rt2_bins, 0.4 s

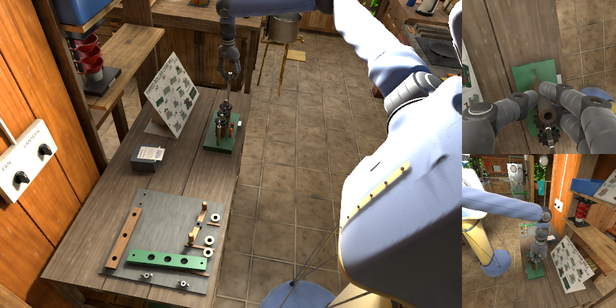R 759 -728 271, -10 2 -100, -99 12 10, 1, tips 0 -12 176, 15 9 178, -15 13 178. Base. Camera 396 560 1116, 16 -67 -73, -95 -31 7

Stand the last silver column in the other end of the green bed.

0 127 127 79 128 128 128 255 128 128 128 128 128 128 128 128 128 128 128 128
